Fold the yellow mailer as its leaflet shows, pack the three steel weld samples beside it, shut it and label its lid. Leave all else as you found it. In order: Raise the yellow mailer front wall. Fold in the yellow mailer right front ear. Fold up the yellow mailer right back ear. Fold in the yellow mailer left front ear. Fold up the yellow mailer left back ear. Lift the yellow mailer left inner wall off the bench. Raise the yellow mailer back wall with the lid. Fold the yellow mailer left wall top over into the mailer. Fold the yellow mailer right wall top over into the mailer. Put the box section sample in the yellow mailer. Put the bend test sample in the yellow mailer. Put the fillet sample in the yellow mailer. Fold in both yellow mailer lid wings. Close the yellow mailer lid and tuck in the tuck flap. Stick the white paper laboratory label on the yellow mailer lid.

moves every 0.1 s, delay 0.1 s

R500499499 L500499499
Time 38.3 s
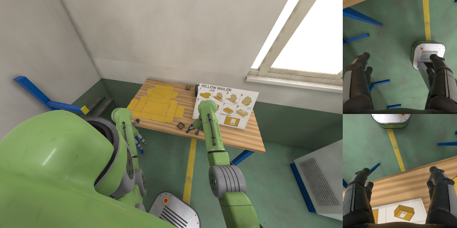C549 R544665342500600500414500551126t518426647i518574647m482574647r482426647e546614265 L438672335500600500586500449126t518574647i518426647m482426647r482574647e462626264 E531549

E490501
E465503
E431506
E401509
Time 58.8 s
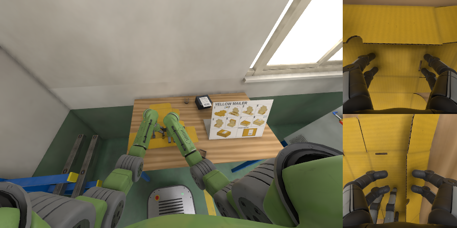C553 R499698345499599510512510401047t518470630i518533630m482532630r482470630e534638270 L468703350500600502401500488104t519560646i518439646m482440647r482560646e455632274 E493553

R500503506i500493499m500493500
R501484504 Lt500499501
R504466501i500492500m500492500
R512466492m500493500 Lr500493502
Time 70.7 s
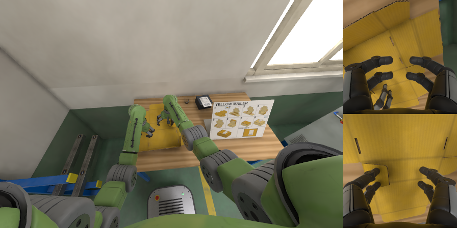C553 R488693369483599498402483488086t518449646i518551646m482551646r482446647e525619299 L450683337500600500408500539040t519529630i518473630m482473630r482527630e449632260 E493553

R508493473501500491500r500503500 L480499476499536500500t500502502
R509498462501500489500 L482500476500537500500
R509502455500500490500 L484500473500537500500t499500500
R509503453500500493500 L487500470500537501500t500499499
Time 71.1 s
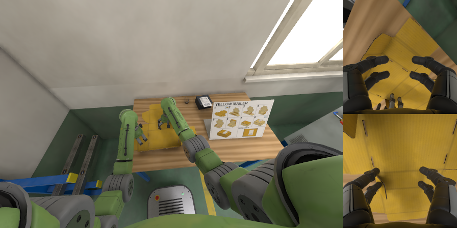C553 R492691356496600500401496488087t518448646i518551647m482551646r482448646e527625286 L443683328501600500441500581044t518531632i518470630m482470631r482529630e448636252 E493553

R508507458 L489504465500537501500
R506511465 L491509461499536501500
R503515478 L494508471499526500500
R502517491 L498504487499512500500
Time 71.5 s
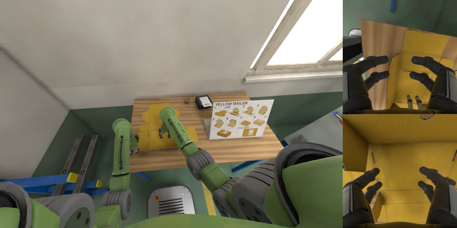C553 R494695342499600500401499488087t518448646i518551647m482551646r482448646e531630275 L438686315500600500485500599043t519530631i518470630m482470631r482529630e448639240 E493553

R501518499
R500517501
R500515499 L500500500
R500512498
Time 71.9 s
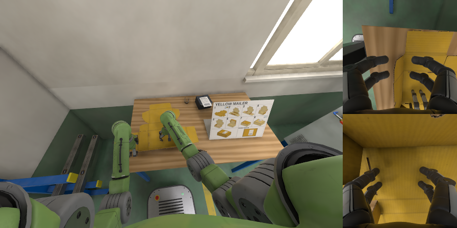C553 R494703342499600499401499488087t518448646i518551647m482551646r482448646e531632274 L438686314500600499487501599043t519530631i518470630m482470631r482529630e448639239 E493553

R501511497
R501514497
R502515497r500502501
Rt500501501i500501501
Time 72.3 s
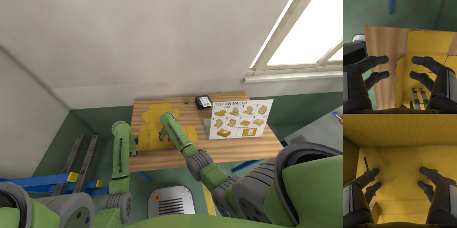C553 R493703344499600501401499488086t518448646i518550646m482550646r482447646e530632277 L438686315500600500487500599043t519530631i518470630m482470631r482529630e448639241 E493553

Rm500501501r500503502
R502515497
Ri500502501r500504502
Rt500502500
